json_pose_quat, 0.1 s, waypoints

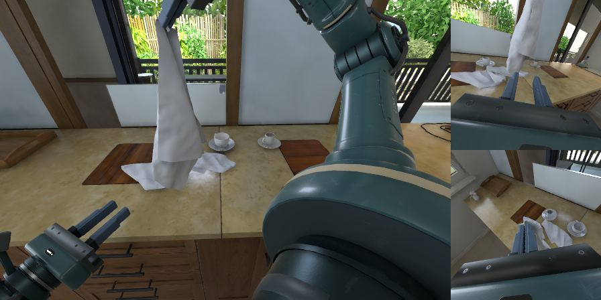R 474 -306 555, 81 7 -58, 8 -100 0, 2. L 416 -79 218, 30 -95 0, -95 -30 0, 30. Head -47 34. Camera 90 -65 527, 56 -61 -55, -73 -68 0
{"right": {"position": [0.474, -0.306, 0.555], "rotation": [0.021, -0.889, -0.036, -0.455], "gripper": 0.002}, "left": {"position": [0.416, -0.079, 0.218], "rotation": [0.420, 0.572, -0.419, 0.567], "gripper": 0.030}, "head": [-0.825, 0.587]}

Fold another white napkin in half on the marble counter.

{"right": {"gripper": 0.000}, "left": {"position": [0.416, -0.080, 0.218], "rotation": [0.423, 0.570, -0.422, 0.565]}}
